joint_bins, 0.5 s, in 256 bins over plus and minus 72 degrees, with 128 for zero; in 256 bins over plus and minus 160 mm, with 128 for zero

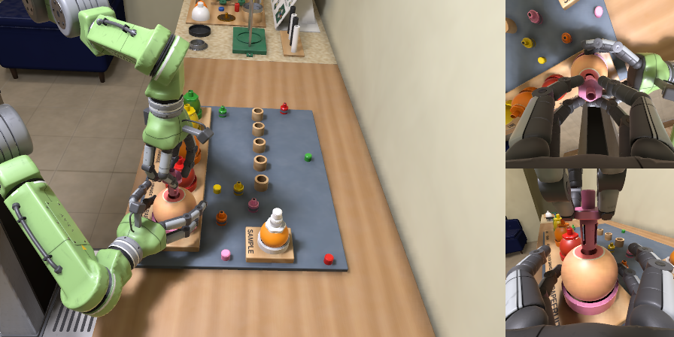R joints 46 -27 65 28 126 -136 23, 411 -204 952, 42 90 -10, 91 -42 0, 116, tips 18 -66 147, 18 66 147, -18 50 149, -18 -51 149. L joints -50 13 73 15 45 -126 156, 412 -201 1029, 0 0 -100, -48 -88 0, 20, tips 19 19 146, 18 -17 146, -18 -15 146, -18 18 147. Torso joints 808. Base. Camera 519 -843 1604, 6 76 -65, 100 -3 6

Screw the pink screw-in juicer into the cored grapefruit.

128 128 128 128 128 128 128 234 128 128 128 128 128 128 128 128 128 128 128 128 129 127 124 132 127 130 109 9 128 128 128 128 128 128 128 128 128 128 128 128 128 128 128 128
